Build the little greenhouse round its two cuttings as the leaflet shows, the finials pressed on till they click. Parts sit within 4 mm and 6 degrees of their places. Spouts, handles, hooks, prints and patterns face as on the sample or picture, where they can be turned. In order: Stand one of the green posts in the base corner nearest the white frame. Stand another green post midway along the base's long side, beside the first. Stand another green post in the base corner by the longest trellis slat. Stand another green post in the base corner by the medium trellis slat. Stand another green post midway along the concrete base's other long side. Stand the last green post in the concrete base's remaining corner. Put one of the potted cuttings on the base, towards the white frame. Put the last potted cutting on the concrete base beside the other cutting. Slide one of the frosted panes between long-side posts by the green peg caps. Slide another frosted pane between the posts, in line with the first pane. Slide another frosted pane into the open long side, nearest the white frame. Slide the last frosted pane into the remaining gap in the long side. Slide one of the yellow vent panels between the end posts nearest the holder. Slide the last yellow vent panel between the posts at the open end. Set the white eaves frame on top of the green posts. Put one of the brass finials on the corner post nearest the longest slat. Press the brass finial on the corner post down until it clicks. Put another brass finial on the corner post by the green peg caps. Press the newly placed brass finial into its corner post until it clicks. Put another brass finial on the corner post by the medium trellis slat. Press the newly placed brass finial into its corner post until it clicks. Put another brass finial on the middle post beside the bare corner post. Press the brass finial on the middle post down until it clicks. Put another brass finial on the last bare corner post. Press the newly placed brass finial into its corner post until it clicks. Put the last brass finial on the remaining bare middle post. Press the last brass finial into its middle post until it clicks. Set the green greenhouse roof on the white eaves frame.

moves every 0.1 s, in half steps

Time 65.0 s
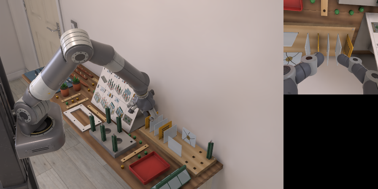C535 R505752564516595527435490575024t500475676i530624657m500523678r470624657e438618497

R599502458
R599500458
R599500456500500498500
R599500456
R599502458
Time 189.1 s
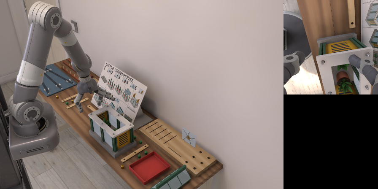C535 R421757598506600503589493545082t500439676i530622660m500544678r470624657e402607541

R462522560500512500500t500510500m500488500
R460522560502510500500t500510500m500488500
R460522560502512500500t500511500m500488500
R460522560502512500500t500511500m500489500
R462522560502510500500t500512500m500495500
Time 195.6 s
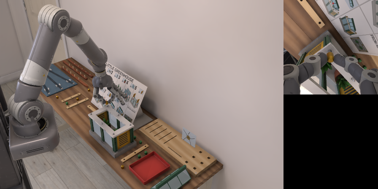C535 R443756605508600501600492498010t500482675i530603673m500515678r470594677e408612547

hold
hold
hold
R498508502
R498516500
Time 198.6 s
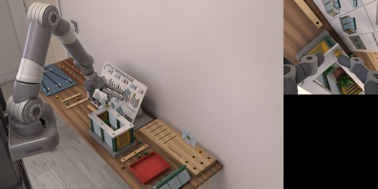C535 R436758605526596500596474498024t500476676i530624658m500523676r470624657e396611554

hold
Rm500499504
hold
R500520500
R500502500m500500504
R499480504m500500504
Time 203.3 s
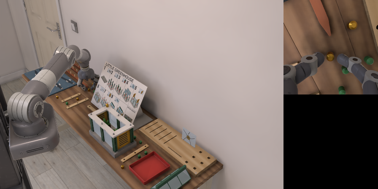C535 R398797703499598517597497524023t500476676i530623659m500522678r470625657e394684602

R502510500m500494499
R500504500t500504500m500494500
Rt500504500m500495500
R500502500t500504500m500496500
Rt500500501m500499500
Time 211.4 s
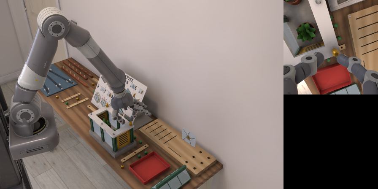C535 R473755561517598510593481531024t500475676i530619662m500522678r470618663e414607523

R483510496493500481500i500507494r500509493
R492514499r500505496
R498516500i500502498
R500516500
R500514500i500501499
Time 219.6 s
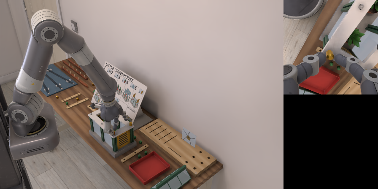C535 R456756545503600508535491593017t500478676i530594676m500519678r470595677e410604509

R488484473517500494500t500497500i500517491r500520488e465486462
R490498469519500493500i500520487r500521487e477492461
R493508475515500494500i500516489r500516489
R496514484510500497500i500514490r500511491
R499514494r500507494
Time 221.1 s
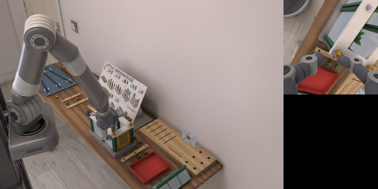C535 R454758539510596525534474590023t500475676i530623658m500522675r470625657e410605496

Rm500502507
Rm500503507
R498512500m500503507
R498488500m500503507
R492468513
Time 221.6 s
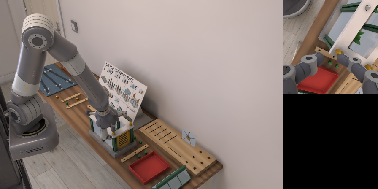C535 R454757539510596525534474590024t500475676i530623658m500523679r470625657e407604496

R479456539494502503500m500500501
R464464563494504501500m500498496
R456488581496504501500e481490541
R455504589496504503500m500499497e508502529
R454508589496504503500m500500499e519506534
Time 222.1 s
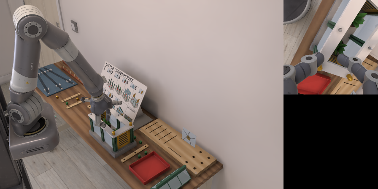C535 R445751556509598519538479590024t500475676i530623658m500523679r470625657e399600508

R450510592496506503500e521506539
R448510594498506502500e526510543
R452510591498504502500e526512545
R455508585498504502500e528514545
R457508583498506502500e525516547
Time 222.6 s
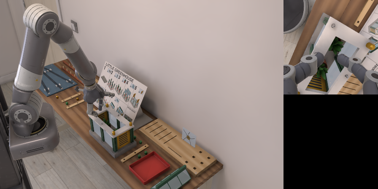C535 R432753581508599515542483589024t500475676i530623658m500523678r470625657e405603520

R457508583498506502500e518516556
R453508585498504502500e511518563
R452508589498504502500e509520565
R452510591498506500500e507524568
R452510591498506500500e505528568
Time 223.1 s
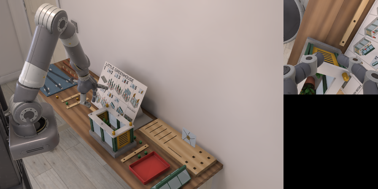C535 R419756606507599512547486587024t500475676i530623658m500523678r470625657e409608538

R450508592498504502500e503530568
R452508591498504502500
R452508589498504502500
R452508591498504502500
R452508591498506502500
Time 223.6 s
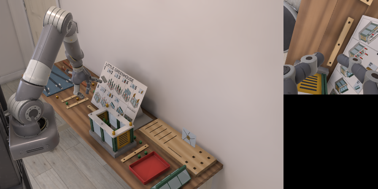C535 R406758631505599509551490585024t500475676i530623658m500523678r470625657e409618557

R452508589498506502500
R450508592498504502500
R452508591498504500500
R452512589498504500500
R452520589498504502500e483564565
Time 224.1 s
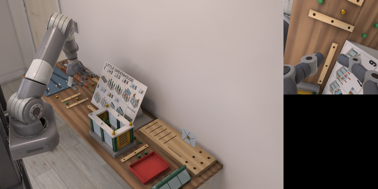C535 R392761657504600505556494583024t500475676i530623658m500523678r470625657e404632576

R455532585498504502500
R464552574498504502500
R468572559
R479586539502502500500
R491588521
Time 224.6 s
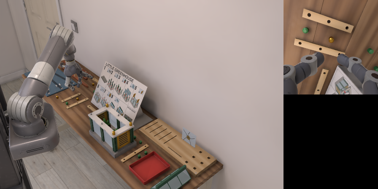C535 R382777675502600502558497581024t500475676i530623658m500523678r470625657e398653593

R497572508
R500548500
R502522498
hold
hold
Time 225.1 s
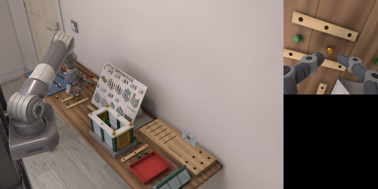C535 R382788676502600503558496581024t500475676i530623658m500523678r470625657e397661596

hold
R500514500
R500526500500500502500
R500534500
R502532500
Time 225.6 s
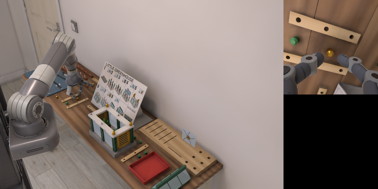C535 R382793676502600503558497581024t500475676i530623658m500523678r470625657e398664597

R500526498
R500520498t500504500m500495500
R500510500
R500504500t500504500m500494500
R500502500t500504501m500494500
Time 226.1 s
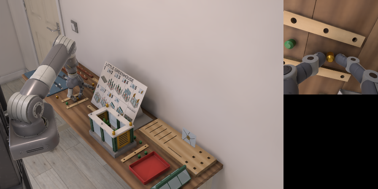C535 R382798676502600503558497581016t500478676i530623658m500518678r470625657e397667598

Rt500504501m500494500
Rt500505500m500498500
Rt500504498i500501499m500494497r500498501
Rt500507496i500497502m500487494r500495505
Rt500510495i500493506m500481491r500493506
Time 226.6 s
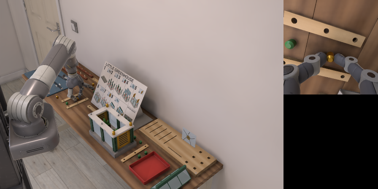C535 R382798676501600503558497581011t500480676i530622660m500515678r470623658e397667598

R502500500i500491507r500492506
R502476500t500511496i500493505m500483493r500492506
R502446498i500494504r500492506e508464487
R505418489i500493505r500492505e515442476
R513406476500496500500i500492505r500492505
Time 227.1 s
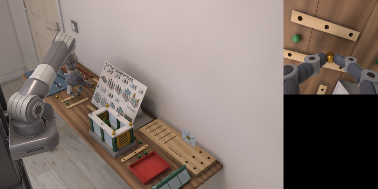C535 R383787675502600503559496581010t500481675i530610669m500514678r470611667e399659595

R521410461498490500500i500494504r500492505
R530422441498488500500i500499501r500492505
R538442426498486500500i500499501r500492505
R543458417498484500500i500499500r500493504
R547472413498482500500i500502499
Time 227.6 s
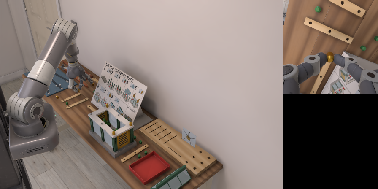C535 R390769661502600504550496587010t500481675i530606672m500514678r470600674e407638580

R548478409498480500500
R548480407498480500500e537454432
R548480409498482500500
R548482409498482500500
R548482409498482500500
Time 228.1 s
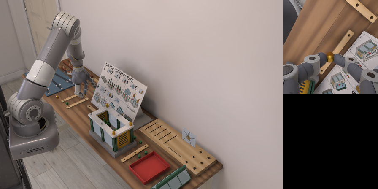C535 R404763633501600504531496595010t500481675i530606672m500514678r470598676e415624561

R548482409498482500500
R548482411498482500500
R546482411498482500500
R548482409498482500500
R548482409498482500500
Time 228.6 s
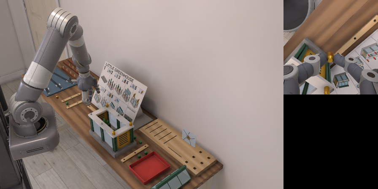C535 R417758608501600504514496599010t500481675i530606671m500514678r470598676e417614540

R548482409498482500500e504476423
R546482411498482500500
R548482411498482500500
R548480411498482500500
R546482411498482500500
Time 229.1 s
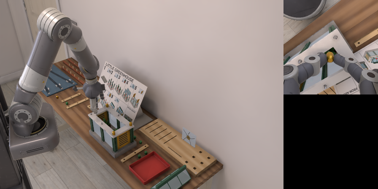C535 R431752583500600504496496600010t500481675i530606671m500514678r470598676e414607519

R545494415498482500500
R538508426498484500500
R524522454
R510530483500496500500
R504520497
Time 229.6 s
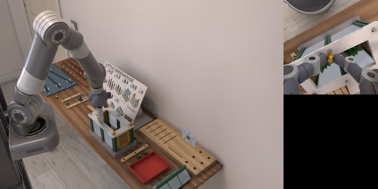C535 R438754567499600504485496599010t500481675i530606671m500514678r470598676e416607510

R500506500
hold
hold
R502508502
R504514501
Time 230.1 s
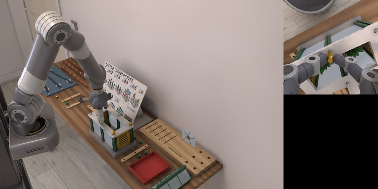C535 R439756567499600504484496599010t500481675i530606671m500514678r470598676e417607511

R502514500
R500512500
R500510500
R500508500
hold
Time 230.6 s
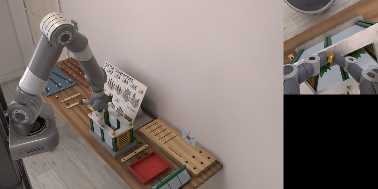C535 R439760567499600504484496599010t500481675i530606671m500514678r470598676e420609513

R500502500
hold
hold
Rt500508497i500501499m500487495
R500500500t500503499m500496499
Rt500499500i500501500m500501500
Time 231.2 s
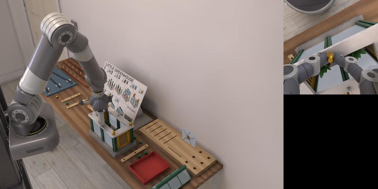C535 R439761567499600504484496599011t500481675i530604673m500515678r470598676e420609513

R500496500t500498500i500502499m500502500
R500478500t500496500m500503500
R499464496502500500500t500496500m500503500
R500470484510500503500
R502486473521500505500t500499500i500508494m500504500r500512493e482492442
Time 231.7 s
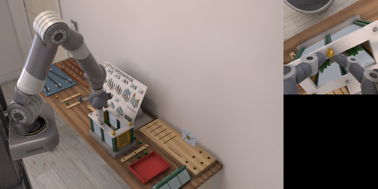C535 R439755566499600507484493598019t500476675i530606671m500519678r470598676e415606508

R508498469525502505500t500499500r500516490e493500436
R506506473523502505500i500514490m500503500r500516490e507510432
R504512481517500504500i500511491r500516489e517516447
R501516492i500510492r500513490e517512479
R500516498502500500500i500506495
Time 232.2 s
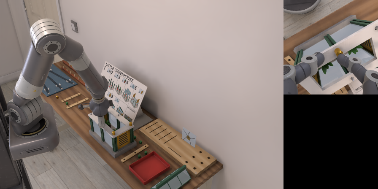C535 R440756560496597524485476596023t500476675i530621660m500522678r470620661e416608494

R498514502
R500514500i500501499r500502498
R500518498
R500522498
R500524500m500502503
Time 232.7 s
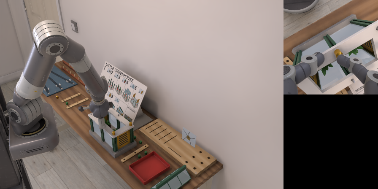C535 R440758560496597526485474595023t500476675i530623659m500522675r470624657e418609494

R500524498m500502504
Rm500502506
hold
Rm500502507
Rm500502507
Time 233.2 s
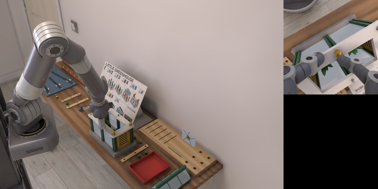C535 R440758560496596527485473595023t500476675i530623659m500522675r470624657e419610493

Rm500502507
Rm500502507
R498510500m500502507
R498484500m500502507
R488462514492494499500
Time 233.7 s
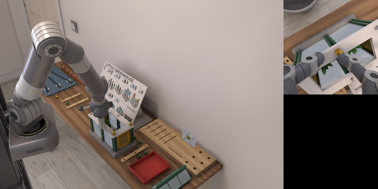C535 R440756560496596526485474595026t500476675i530623659m500525682r470624657e416609492

R471442538494486499500m500499499
R453454559494478499500m500498496e477482523
R443490572494472499500m500498495e529506532
R442514578496470499500e562524538
R444520576498470500500e568532543
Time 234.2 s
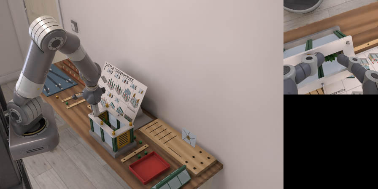C535 R428750576493598519464479591023t500476675i530623659m500522678r470624657e417608499

R443518572498472500500e556530557
R443518572498472498500e540524571
R445518574498472498500
R441518575498472498500
R440520577498470498500
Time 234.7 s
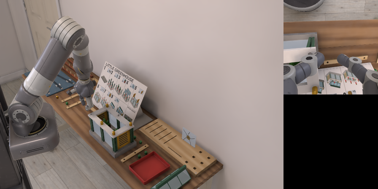C535 R412755597489598514441482579024t500476675i530623659m500523678r470624657e428615520

R438520579500468498500
R436520581500468498500
R436520581497468496500
R434520582499468496500
R435522584499468496500
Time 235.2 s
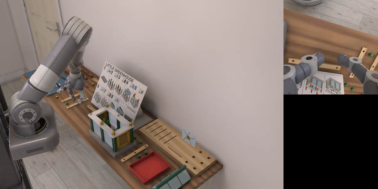C535 R395761619488599508419486557024t500476675i530623659m500523678r470624657e430625546

R436520581499468496500
R436520581499470496500
R436520581499470496500e477554584
R434522582499468496500
R436522581502468498500
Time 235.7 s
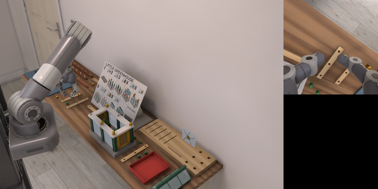C535 R377767642490600502405490530024t500476675i530623659m500523678r470624657e423640571

R434520582502468498500
R434520582501468496500
R436520581501468496500
R434520582501468496500
R436522581503470496500
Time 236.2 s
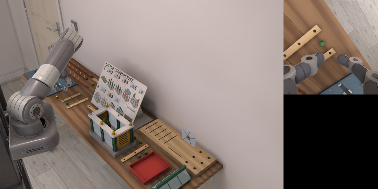C535 R361772663493600499400493502024t500476675i530623659m500523678r470624657e407656591

R436524581503470496500
R445538572503472496500
R455558557504478497500e438578537
R473560536502486500500e461566521
R490548515502494500500e484546512
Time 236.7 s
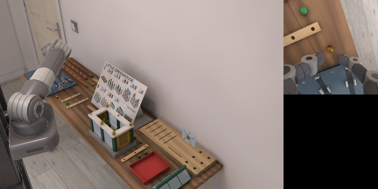C535 R346785682496600498403496476024t500476675i530623659m500523678r470624657e388676603

R501526504e499520504
hold
hold
hold
hold
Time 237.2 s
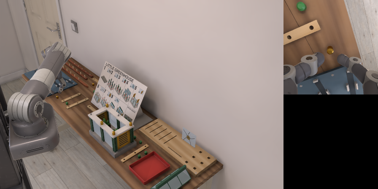C535 R346789683497600499403496476024t500476675i530623659m500523678r470624657e388678603

R500512500
R498526502502500500500
R498534502
R500532500
R500526500
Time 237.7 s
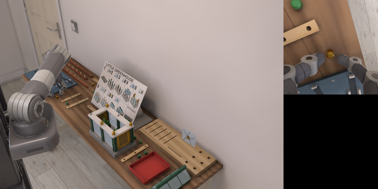C535 R345794683497600499403497476024t500476675i530623659m500523678r470624657e387683604

R500518500t500503500m500496500
R500510498t500504500
R500504498m500496500
Rt500504500m500495500
R500502500t500504500
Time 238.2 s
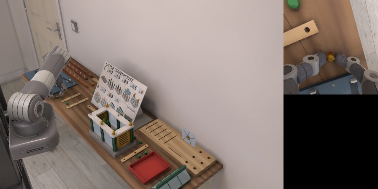C535 R345798683497600500403497476017t500479675i530623659m500519678r470624657e387684604

Rm500495500
Rt500501500m500498499
Rt500504498i500499500m500491496r500496503
Rt500508496i500496504m500485493r500493506
R500498498t500510496i500492506m500483493r500492506
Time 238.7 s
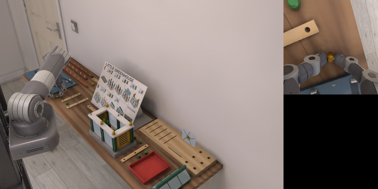C535 R346798683497600500403497476011t500481675i530619662m500515677r470621660e386685604

R507482489i500492506r500492506
R517466479500502500500i500492506m500485494r500492506
R537462459500504500500i500492505r500492505
R550466439500506500500i500492505r500492505
R559466427500506500500r500492505e578434463
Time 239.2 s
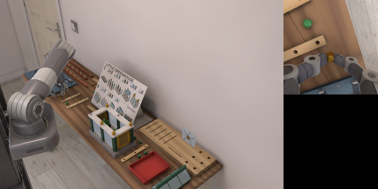C535 R352791675497600500402497478010t500481675i530607670m500515677r470609668e397672600

R562466423498506502500i500493504r500492505
R562466423498506502500r500492505
R563466425498506500500i500495503r500491504
R563466425498506498500i500496502r500493504
R563466425498506500500
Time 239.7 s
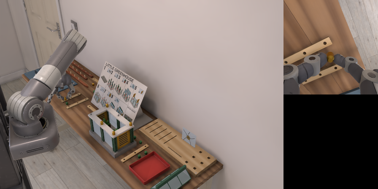C535 R369781653497600501401497484010t500481675i530600674m500515677r470597675e415654586

R562466423498506500500e552450438
R562468423498506500500
R563468425498506500500i500499500r500499500
R563466425498506500500
R561466425498506500500i500498500
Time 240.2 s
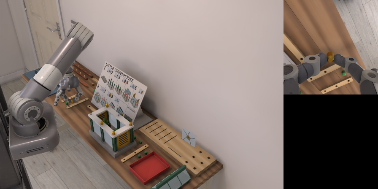C535 R386772632496600501401497490010t500481675i530597675m500515677r470595677e427639566

R563468425498506500500i500497501
R563468425498506500500
R561468425498506500500
R561468425498506500500e515462415
R563466425498506500500e511464414
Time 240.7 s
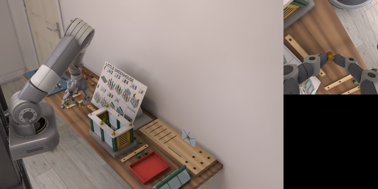C535 R403763611496600501400496495010t500481675i530594676m500515677r470595676e432626543

R563466425498506500500e502464413
R561468425498506500500e496468414
R557472430498506500500e491472420
R550476439498506500500e489478431
R535496459e497492462
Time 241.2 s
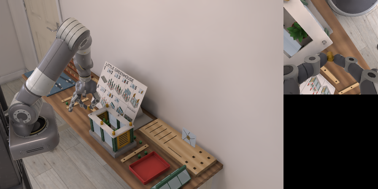C535 R419754591496600501400496501010t500481675i530594676m500515677r470595676e431617520

R519514477e505502491
R507514493e506504503
R502504500e503502504
Re498500502
hold
